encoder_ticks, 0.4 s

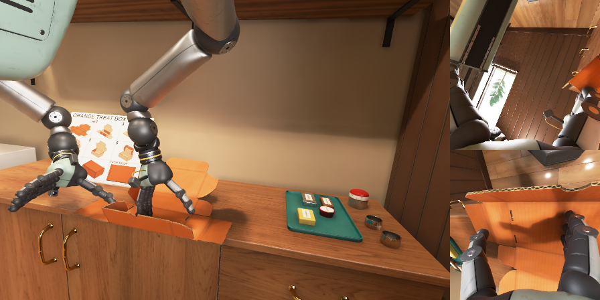R joints 86 1 -126 87 -72 -2 90, 451 -89 41, -2 -31 -95, 6 95 -31, 126, tips 0 -74 145, 23 73 147, 0 73 147, -23 73 146. L joints 73 41 -118 91 -43 47 -60, 334 102 85, -58 -65 -49, 81 -50 -31, 126, tips 0 102 125, 23 -103 128, 0 -103 128, -23 -103 128. Torso joints 834. Base. Camera -112 -347 354, 96 17 -21, 19 -98 6
3024,2065,617,3033,1231,2021,3075,126,0,-74,145,23,73,147,0,73,147,-23,73,146,2880,2513,710,3080,1558,2583,1366,126,0,102,125,23,-103,128,0,-103,128,-23,-103,128,834,0,0,2048

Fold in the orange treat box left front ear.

3015,2044,608,3011,1220,2024,3080,126,0,-75,145,23,75,146,0,72,147,-23,73,147,2849,2495,730,3097,1579,2542,1392,126,0,103,124,23,-103,128,0,-103,128,-23,-103,128,833,0,0,2048
